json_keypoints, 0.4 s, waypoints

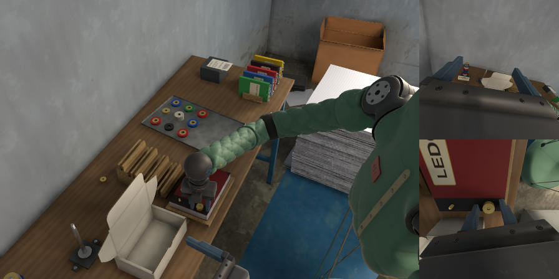R 632 -140 60, 0 -1 -100, -99 15 0, 44. L 629 324 506, 88 -48 -7, -47 -88 12, 110. Base. Camera 543 626 1116, 5 -72 -69, -100 -6 -1
{"right": {"points": [632.3, -138.6, 180.5, 663.4, -144.6, 60.4, 600.2, -135.3, 60.6]}, "left": {"points": [524.2, 381.0, 515.0, 599.0, 266.8, 514.3, 659.7, 380.7, 498.4]}, "base": [0.0, 0.0, 0.000]}

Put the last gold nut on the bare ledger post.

{"right": {"points": [633.6, -140.0, 224.0, 666.6, -145.1, 104.4, 603.2, -137.6, 103.6]}, "left": {"points": [524.3, 380.8, 515.2, 599.1, 266.7, 514.3, 659.7, 380.6, 498.5]}}
